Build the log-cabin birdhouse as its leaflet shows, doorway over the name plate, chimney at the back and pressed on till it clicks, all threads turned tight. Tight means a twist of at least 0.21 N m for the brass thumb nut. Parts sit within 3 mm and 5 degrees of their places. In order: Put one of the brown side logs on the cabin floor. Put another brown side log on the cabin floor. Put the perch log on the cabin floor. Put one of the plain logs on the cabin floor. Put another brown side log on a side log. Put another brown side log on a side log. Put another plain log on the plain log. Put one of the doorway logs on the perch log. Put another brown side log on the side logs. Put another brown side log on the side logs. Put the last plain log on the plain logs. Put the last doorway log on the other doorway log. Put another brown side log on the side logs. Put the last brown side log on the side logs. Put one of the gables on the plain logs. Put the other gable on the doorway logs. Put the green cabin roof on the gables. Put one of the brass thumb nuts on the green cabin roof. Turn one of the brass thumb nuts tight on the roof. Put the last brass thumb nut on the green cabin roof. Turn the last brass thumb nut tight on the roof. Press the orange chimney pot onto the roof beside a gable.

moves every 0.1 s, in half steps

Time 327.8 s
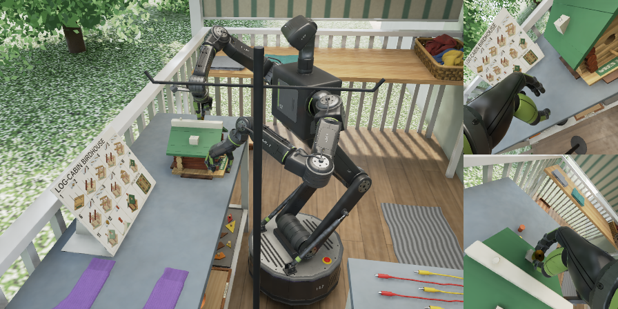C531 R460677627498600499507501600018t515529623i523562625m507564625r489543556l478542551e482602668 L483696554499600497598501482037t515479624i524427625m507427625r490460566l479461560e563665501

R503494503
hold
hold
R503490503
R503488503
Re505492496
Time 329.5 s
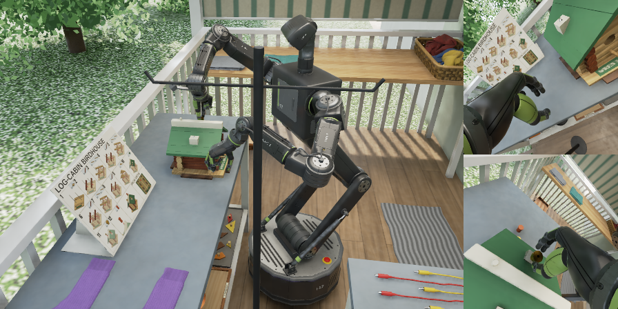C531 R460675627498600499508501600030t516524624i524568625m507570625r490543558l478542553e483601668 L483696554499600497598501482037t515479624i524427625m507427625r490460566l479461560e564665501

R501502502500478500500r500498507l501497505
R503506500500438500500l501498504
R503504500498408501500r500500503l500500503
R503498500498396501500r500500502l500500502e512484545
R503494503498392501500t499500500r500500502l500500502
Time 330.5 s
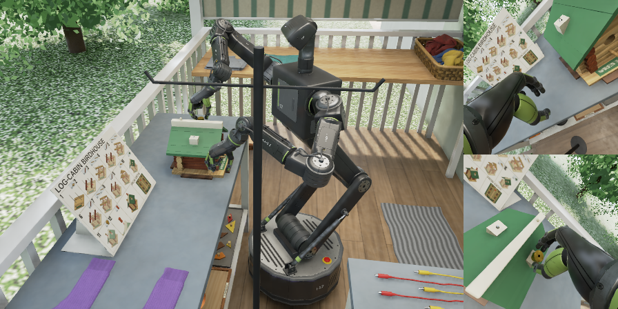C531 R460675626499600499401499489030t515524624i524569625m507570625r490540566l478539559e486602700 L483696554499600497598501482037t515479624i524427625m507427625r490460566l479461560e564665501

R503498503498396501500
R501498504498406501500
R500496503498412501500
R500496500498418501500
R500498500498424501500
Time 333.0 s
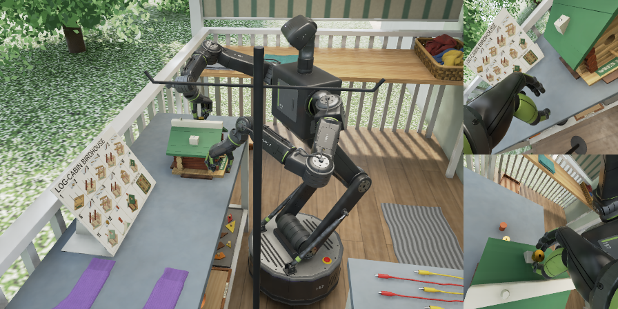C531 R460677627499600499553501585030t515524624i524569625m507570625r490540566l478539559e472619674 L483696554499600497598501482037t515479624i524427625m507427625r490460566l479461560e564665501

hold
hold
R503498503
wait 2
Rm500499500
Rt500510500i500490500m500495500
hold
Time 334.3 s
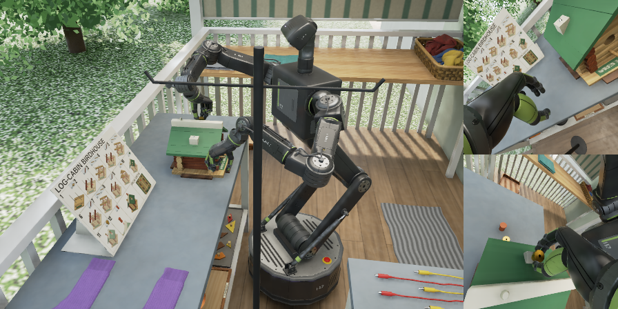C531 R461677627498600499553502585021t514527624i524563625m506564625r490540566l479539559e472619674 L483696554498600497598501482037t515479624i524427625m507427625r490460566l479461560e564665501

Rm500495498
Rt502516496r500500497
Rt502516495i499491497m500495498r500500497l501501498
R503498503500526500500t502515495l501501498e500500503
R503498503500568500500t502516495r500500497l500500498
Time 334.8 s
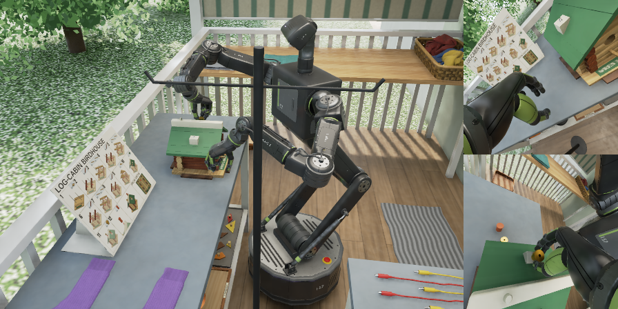C531 R461677627498600500565502576019t514528624i524562626m506563625r490540561l479540555e472619674 L483696554498600497598501482037t515479624i524427625m507427625r490460566l479461560e564665501

R503498503500596500500l500500498e499506530
R503498503500608500500t503515496r500501497l500500498
R501496502500612500500t503518495i498491497m500495498r500501497l500501498e503504560
R503496500499612498500t504520494i498490497m500494498l500501498
R503498500497612500500t504521493i498489496m500493497r500501498e509528594
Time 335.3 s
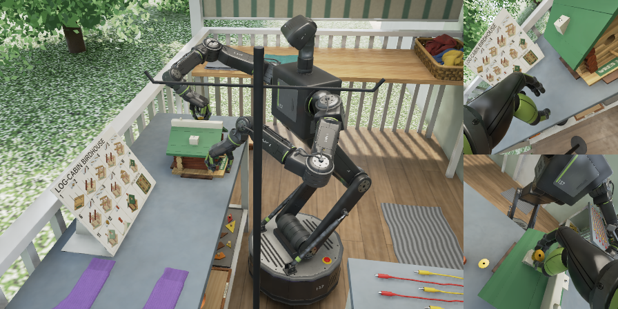C531 R461677627498600501599502484019t513528624i524562626m507563625r490541557l478541552e473620688 L483696554498600497598501482037t515479624i524427625m507427625r490460566l479461560e564665501

R503496500498612501500l500501499
R503496500500612500500r500501499
R503496500499612498500r500502499
R503496500497610500500
R504496499498604501500
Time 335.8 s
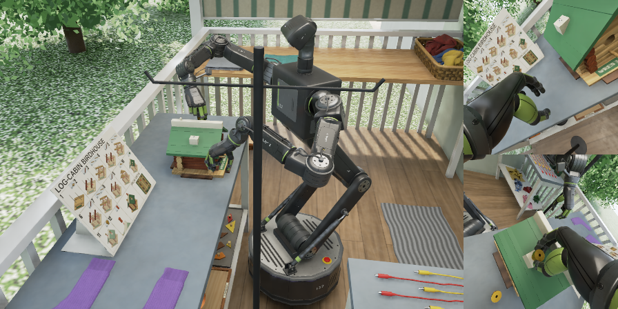C531 R460678627499600502535502406019t513529624i525563625m507564624r490543556l478542551e481624713 L483696554499600497598501482037t515479624i524427625m507427625r490460566l479461560e564665501

R503496497500596500500
R503496497500586500500e530488535
R503496497498578501500e522492523
R505496496498572501500t506521494e513496515
R506496498501570502500e503494500
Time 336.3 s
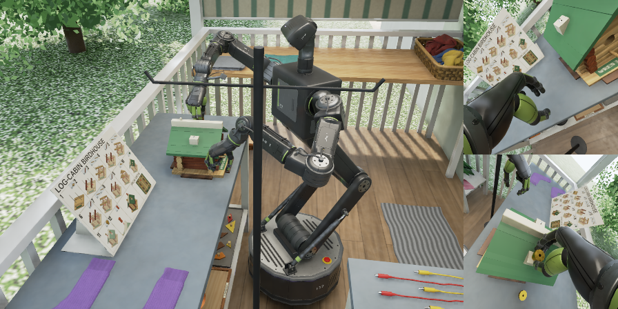C531 R460678627500600501458501409019t513529624i525562625m507564624r490543556l478542551e489621722 L483696554499600497598501482037t515479624i524427625m507427625r490460566l479461560e563665501

R505496496503572500500
R505498496503578500500e490476472
R504498499503584500500
R504498499503594500500
R502500499504604502500
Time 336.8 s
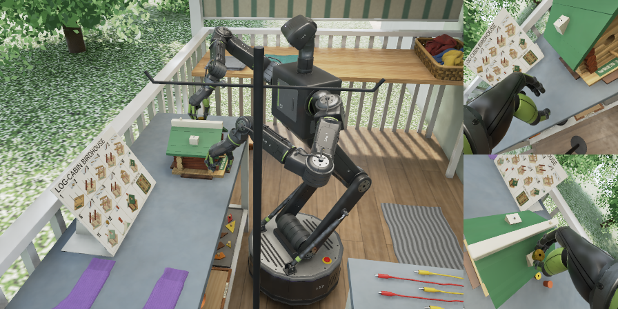C531 R460677627502600500405501469019t514529624i525563625m507564624r490543556l478542551e486614713 L483696554499600497598501482037t515479624i524427625m507427625r490460566l479461560e563665501

R502500499504608502500i497487496
R503498500504612502500e480454383
R501500502504612502500
R500500503504612499500e489478394
R500498503504612499500e497482403
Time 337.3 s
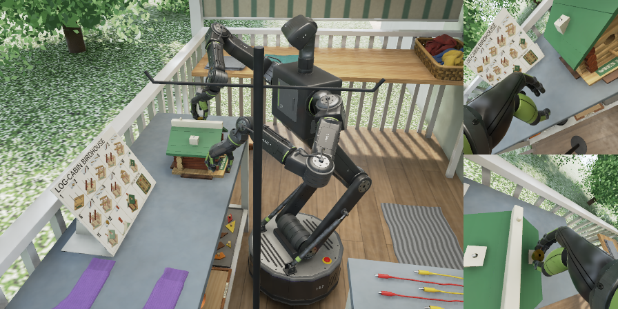C531 R460677627500600499433501574019t515529624i524563626m507563624r490543556l478542551e481603680 L483696554498600497598501482037t515479624i524427625m507427625r490460566l479461560e563665501

R500498503503612500500
R500498503503612500500e494508434
R501498504503608500500
R501498504503584500500e503498461
R500498503500542500500
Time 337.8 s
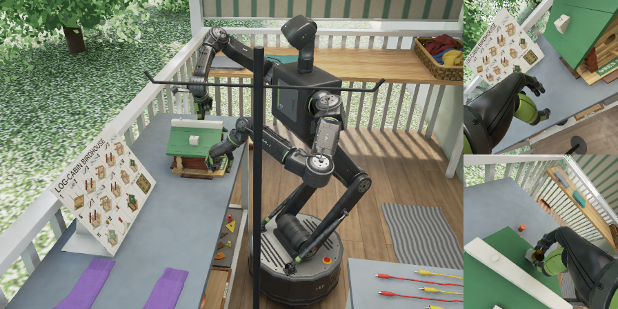C531 R461677627499600499506501600019t514529624i524563626m507563624r490543556l478542551e481604669 L483696554499600497598501482037t515479624i524427625m507427625r490460566l479461560e564665501

hold
Rt505518494i498488496m499495498
Rt504515496i498490497m499497500
Rt502509498i499495499m500498500
Rt500501500i500499500m501500500
Rt500498500i500502500m501502499
Rt500497500i500504500m500504500
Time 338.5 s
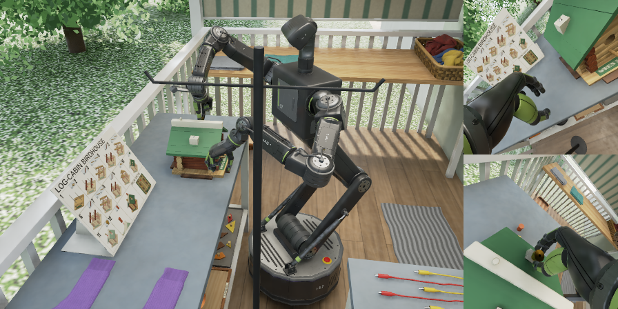C531 R460677627499600499507501600022t514527625i524564626m507564625r490543556l478542551e481603668 L483696554498600497598501482037t515479624i524427625m507427625r490460566l479461560e564665501

Rt500496500i500507500m500506500r500499502l500499501
Rr500498504l501498503
Ri500503499m500502500r500499503l501497504
Rt501500499r500499506l501499505
R503496503500482500500
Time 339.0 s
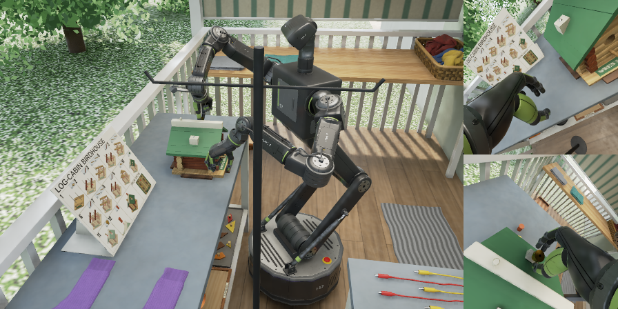C531 R460677627499600499507501600031t514523625i524570625m507570625r490541560l479539555e481603668 L483696554499600497598501482037t515479624i524427625m507427625r490460566l479461560e564665501

R504494502503444500500l500500503e511486507
R504492499503412500500r500500502
R504492499500396500500i499499500r500500502l500500502
R504492502497392500500e510486562
R503494503497392500500e512490576
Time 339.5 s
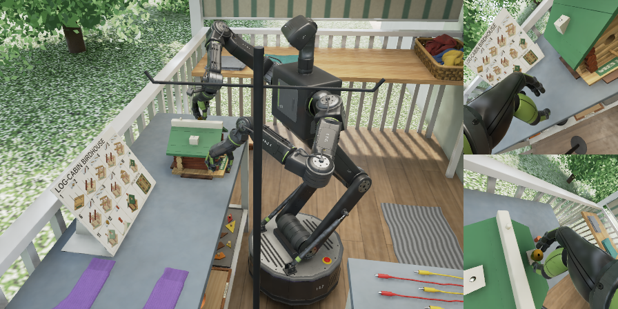C531 R461676626499600500434500575031t515524624i524570625m507570625r490541565l479539559e484599678 L483696554498600497598501482037t515479624i524427625m507427625r490460566l479461560e564665501

R503494503498392501500r500499501
R501494502498392501500
R501496502498392501500e509534610
R501498502497392500500
R503496500497396500500
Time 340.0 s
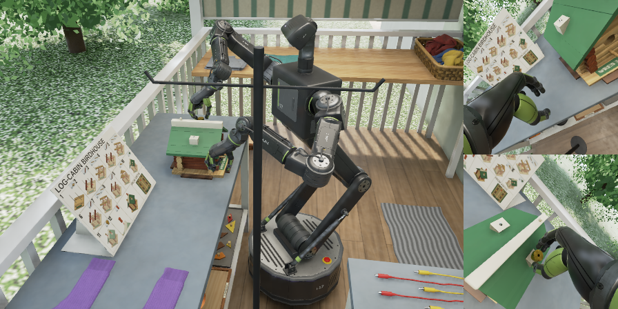C531 R461675626499600500402500482030t515524624i523569625m507570625r490540566l479539559e486606706 L483696554498600497598501482037t515479624i524427625m507427625r490460566l479461560e564665501

R501496502498404501500e518556587
R501498502498410501500
R500498500497416500500
R498498501497420500500e498556535
R498498501497422500500
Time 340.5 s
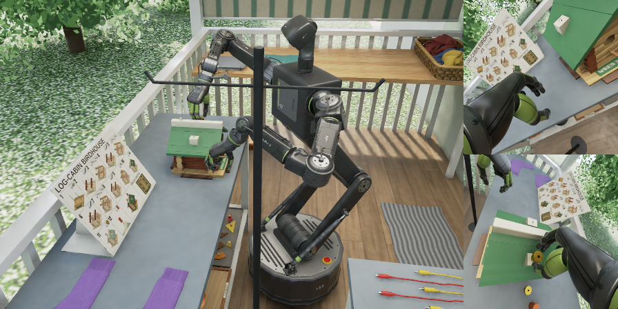C531 R461675627499600501449500414030t515524624i523569625m507570625r490540566l479539559e489621722 L483696554498600497598501482037t515479624i524427625m507427625r490460566l479461560e563665501

R498498501498420501500
R498498501498416501500e475544489
R500498503500410500500
R501500502500402500500
R502498499498396501500
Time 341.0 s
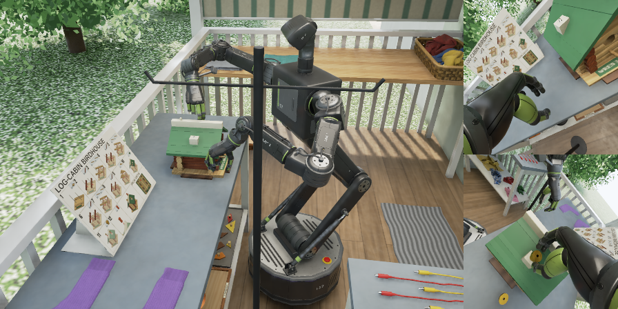C531 R460675627500600501529501404030t515524624i523569625m507570625r490540566l479539559e481631717 L483696554499600497598501482037t515479624i524427625m507427625r490460566l479461560e563665501

R502498499498390501500e454508421
R503498500500390503500
R503498500500390503500e463500406
R503502500501390502500e471492404
R503502500501392502500
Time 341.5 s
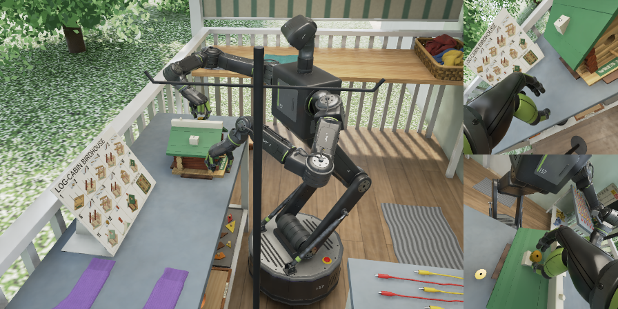C531 R460675627499600499597500477030t515524624i523569625m507570625r490540566l479539559e471632694 L483696554499600497598501482037t515479624i524427625m507427625r490460566l479461560e563665501

R501504502503390503500e485492411
R501506502503390503500e499464418
R501506502503392503500e514430426
R500504503501394504500e519430439
R503500503501410502500e516452460
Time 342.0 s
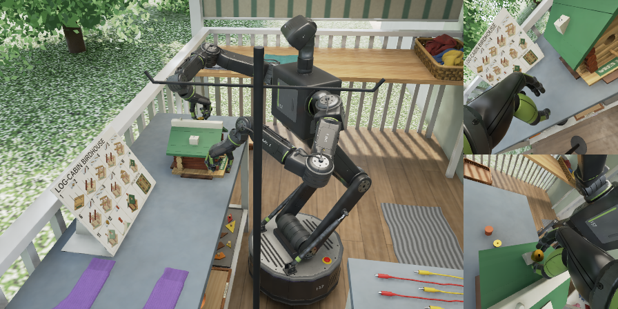C531 R460677627499600499570501571030t515524624i523569625m507570625r490540566l479539559e472621675 L483696554499600497598501482037t515479624i524427625m507427625r490460566l479461560e564665501

R503500503503450500500
R500500503500484500500
hold
hold
hold
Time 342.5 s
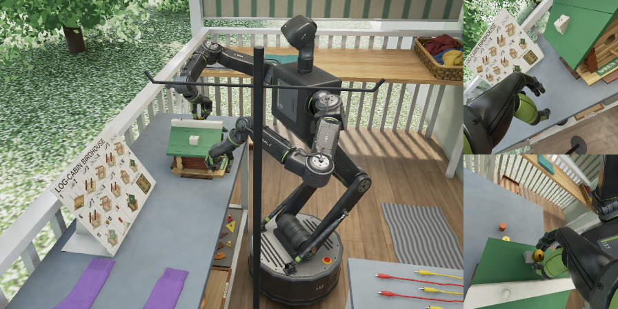C531 R460677627500600500553500585030t515524624i523569625m507570625r490540566l479539559e473619673 L483696554499600497598501482037t515479624i524427625m507427625r490460566l479461560e564665501

Rt500501501i500499501m500499501
Rt500508501i500493501m500493501
Rt500505499i500498499m500498499r500500499
Rt500506500i500494500m500494500r499500500
Rt500503499i500497499m500498499
Rt501511498i500493499m499494499r500501499l500500499
Rt502518494i499490497m499491496r500500497l501500497
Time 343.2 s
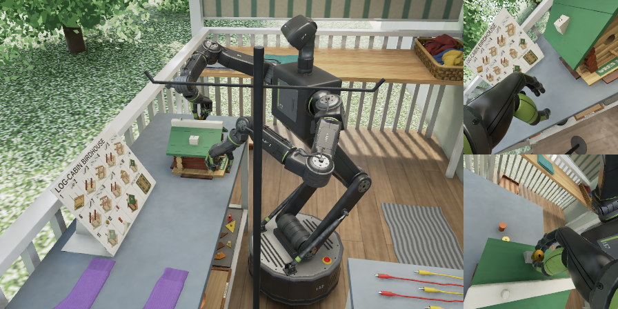C531 R461677627499600500553500585021t515528625i524564625m506565625r490540566l478539559e473618673 L483696554498600497598501482037t515479624i524427625m507427625r490460566l479461560e564665501

Rt502521493i498490497m499490496
Ri498490497r500500497
Rr500500497l501500498
R503498503500502500500l500500498
R503498503500530500500r500500497l500500498e500500503
R503498503500572500500l500500498
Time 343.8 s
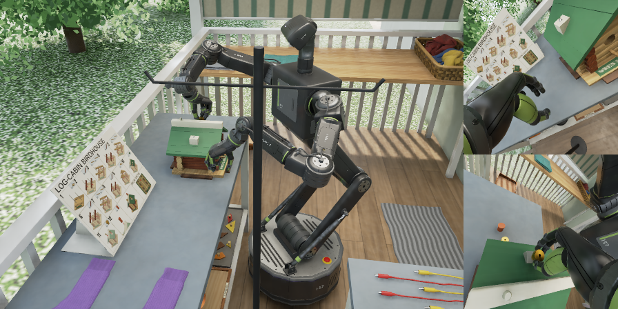C531 R460677627499600500561500579018t515530624i524563625m505564625r490540560l479539555e473618673 L483696554498600497598501482037t515479624i524427625m507427625r490460566l479461560e564665501

R503498503500598500500r500501497l500501498e497506531
R503496503500606500500
R504496502500610500500
R504498502500612500500i498489497r500501499l500501498
R503496500500612500500e510528596
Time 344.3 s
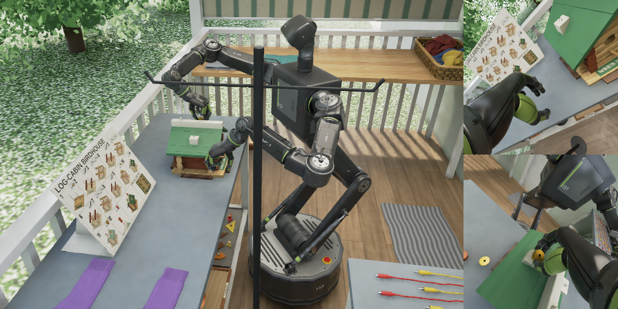C531 R460677627499600501600501492018t515530624i524563625m505563625r490541558l478541552e473621688 L483696554499600497598501482037t515479624i524427625m507427625r490460566l479461560e564665501

R503496500498612501500e517538604
R503496500498612501500r500501499
R504496499500612500500
R504496499500610500500e546486579
R504496499498604501500
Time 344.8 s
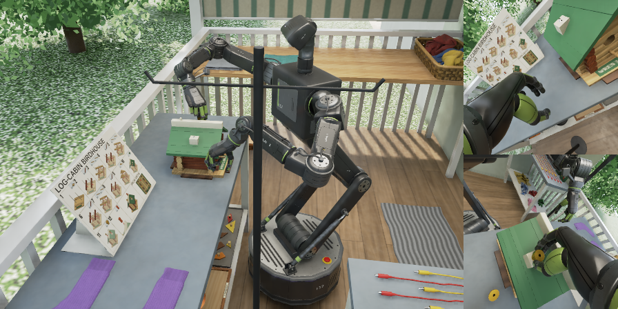C531 R461678627499600502542502409018t514530624i524563626m505563625r490542556l478541551e481624714 L483696554499600497598501482037t515479624i524427625m507427625r490460566l479461560e564665501

R504496499498594501500
R503496497499586498500
R505496496500578500500e523480518
R506496498501572502500e511496509
R506496498501572502500e501500502
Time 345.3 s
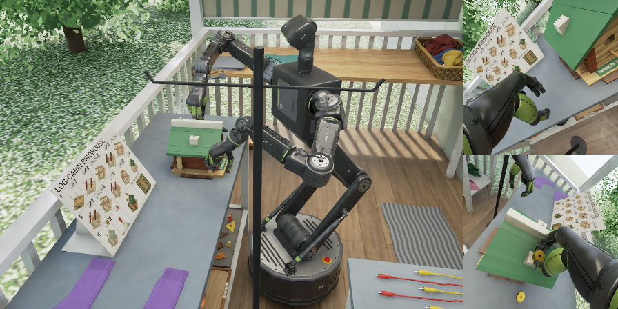C531 R461678627499600501464500407018t513529624i524562625m505564625r490542556l478541551e489620722 L483696554499600497598501482037t515479624i524427625m507427625r490460566l479461560e563666501

R506498498503574500500t506520494r499501499e493492488
R506498498503580500500e481490471
R504498499503586500500
R504500499504596499500
R504500499504604499500
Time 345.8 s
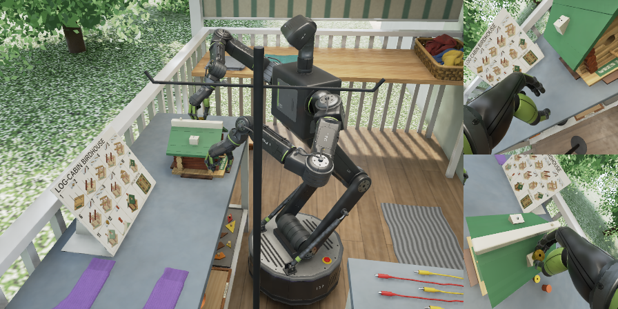C531 R460677627500600500408500461018t514530624i524563626m505564625r490543556l478541551e485615713 L483696554499600497598501482037t515479624i524427625m507427625r490460566l479461560e563665501

R504500499506610500500e474446386
R503500500506612500500
R503500500506612500500e485466382
R503500500504612499500e495470389
R501500502504614499500i498488496m501491497
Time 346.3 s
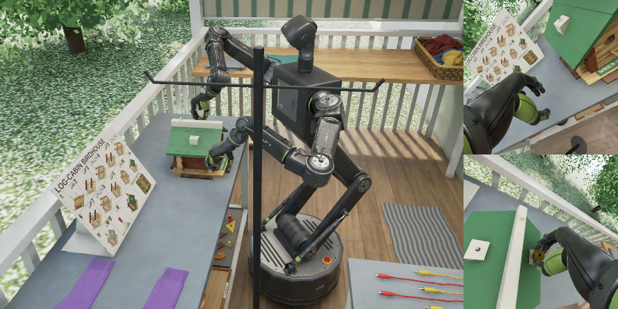C531 R460677626500600499420500560018t515530624i524564626m505564625r490543556l478541551e481605684 L483696554498600497598501482037t515479624i524427625m507427625r490460566l479461560e563665501

R501498502504614499500
R501498502504610499500e497502432
R501500502503608500500e508490438
R501498502503582500500e511488457
R501498502500538500500
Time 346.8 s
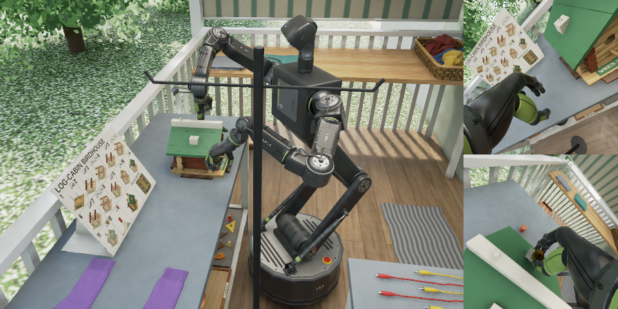C531 R461677626499600500504500600018t515530624i524563626m506564625r490543556l478541551e481603668 L483696554499600497598501482037t515479624i524427625m507427625r490460566l479461560e563665501

hold
R503498503500500500500
hold
Rt502510497i498494498m500496498
R501498502t499500500i500499500m500501500
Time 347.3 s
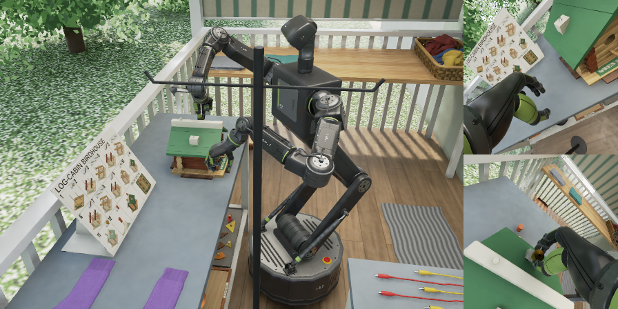C531 R461677627499600501508500600019t516529624i524564626m506564625r490543556l478541551e481603667 L483696554499600497598501482037t515479624i524427625m507427625r490460566l479461560e564665501

Rt500498500i500502500m500502500
Rt500496500i500504500m500504500
Rt500495500i500506500m500505500r500499502l500499501
Ri499506500m500505500r501497503l501497503
Rt500498500i499503500m500502500r500498506l501498505
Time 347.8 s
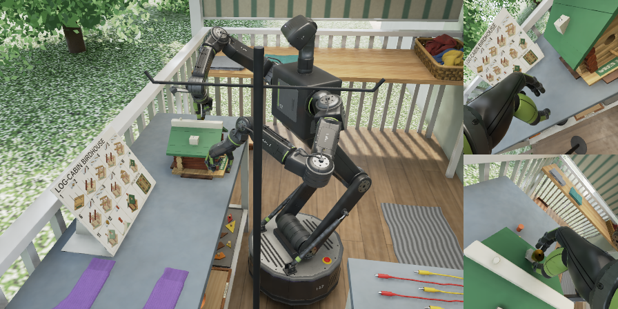C531 R461677626499600500508500600032t515524624i524571626m506571625r490541558l478539553e481603667 L483696554499600497598501482037t515479624i524427625m507427625r490460566l479461560e564665501

Ri499500500r500499504
R503498503500478500500m500499500
R503494503500438500500r500500502l500501503
R503492503498410501500r500500502l500500504e513478531
R503492503498398501500r500500502l500500503e513478547
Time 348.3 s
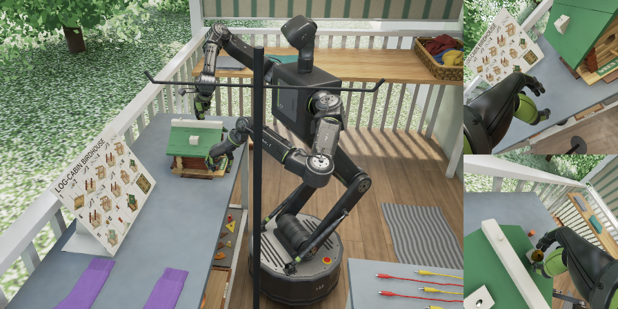C531 R461677627499600500458499591031t515524624i523570626m506570625r490540563l478539559e483601671 L483696554498600497598501482037t515479624i524427625m507427625r490460566l479461560e564665501

R503492503500392500500r500500502e510488562
R501494502500392500500r500500502e507498577
R501494502499392498500r500500502
R503494500499392498500e508518606
R504496502497392500500
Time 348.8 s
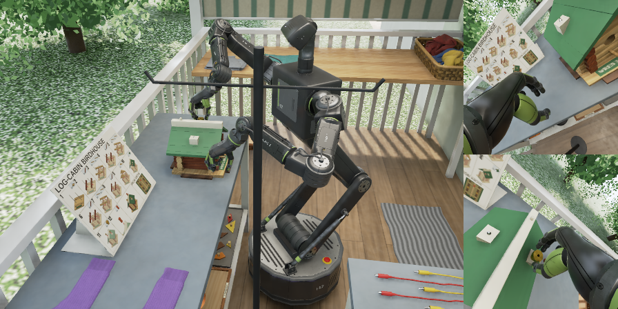C531 R461675626500600501401500511031t515524624i523570626m506570625r490540566l478539559e485601694 L483696554498600497598501482037t515479624i524427625m507427625r490460566l479461560e563665501

R504498502497392500500e513550615
R501498502498396501500
R501496502497404503500
R501496502497410500500e515552568
R498498501497414500500
